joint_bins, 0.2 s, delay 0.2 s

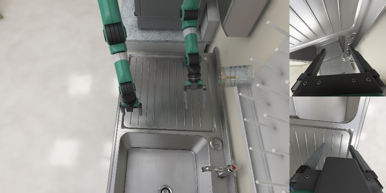R joints -17 37 21 0 -55 17, 390 -82 984, 5 2 -100, 0 -100 -2, 80. L joints 7 -13 85 -5 -24 -12, 352 253 1028, 73 13 -67, 5 97 24, 80. Torso joints 604. Base. Camera 821 32 2000, -47 -4 -88, -5 100 -2

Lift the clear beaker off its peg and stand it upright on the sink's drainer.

146 130 125 128 132 110 255 137 124 132 119 152 116 255 127 128 128 128
